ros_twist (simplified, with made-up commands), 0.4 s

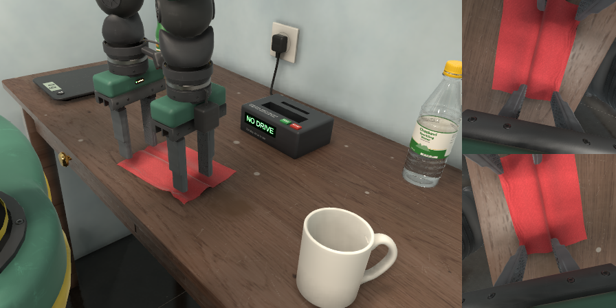R 437 -91 34, 4 0 -100, 100 -4 4, 46. L 443 49 35, 4 1 -100, -100 3 -4, 46. Base. Camera 32 -472 405, 69 52 -51, 62 -78 4

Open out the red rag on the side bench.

right_twist: {linear: {x: 0.003, y: -0.001, z: -0.051}, angular: {x: 0.01, y: 0.09, z: 0.02}}
right_gripper: {position: 0.046}
left_twist: {linear: {x: 0.001, y: -0.002, z: -0.051}, angular: {x: -0.01, y: 0.08, z: -0.01}}
left_gripper: {position: 0.046}
cmd_vel: {linear: {x: 0.000, y: 0.000}, angular: {z: 0.000}}
